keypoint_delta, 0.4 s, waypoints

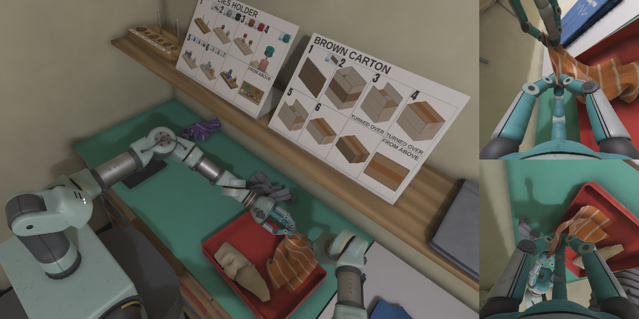R 297 865 474, -1 88 48, -74 32 -59, 0, tips 0 -10 148, 5 5 148, -5 5 147. L 224 883 550, 83 31 -47, -55 28 -79, 0, tips 0 8 148, 3 -6 147, -7 -5 148. Base. Camera 1043, 4 71 70, 100 -6 0

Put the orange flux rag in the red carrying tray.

R511532506545467541486506499t500530479i466478467m532480469 L519526519476512467522489532t500470479i468523468m535520468 B500500500
